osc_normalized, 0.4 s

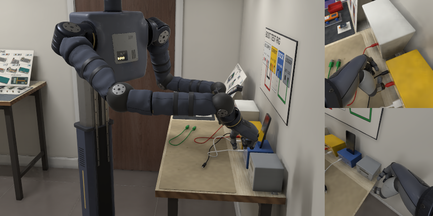R 624 65 199, -29 23 -93, 65 76 -2, 11, tips 15 29 124, 15 66 126, 6 43 74, -10 40 66, -22 39 60. L 334 500 67, 49 -5 -87, 57 -73 37, 9, tips 18 -30 106, 18 -64 108, 6 -43 74, -10 -40 66, -22 -40 59. Base. Camera 1165 -930 685, -64 70 -30, 74 67 1

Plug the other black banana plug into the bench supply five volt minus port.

[0.000, 0.000, 0.000, 0.000, 0.000, 0.000, 0.78, 0.000, 0.000, 0.000, 0.000, 0.000, 0.000, 0.000, 0.000, 0.000, 0.000, 0.000, 0.000, 0.000, 0.000, 0.000, -0.060, -0.052, 0.090, 0.000, 0.000, 0.000, 0.82, 0.000, 0.000, 0.000, 0.000, 0.000, 0.000, 0.000, 0.000, 0.000, 0.000, 0.000, 0.000, 0.000, 0.000, 0.000, 0.000, 0.000, 0.000]
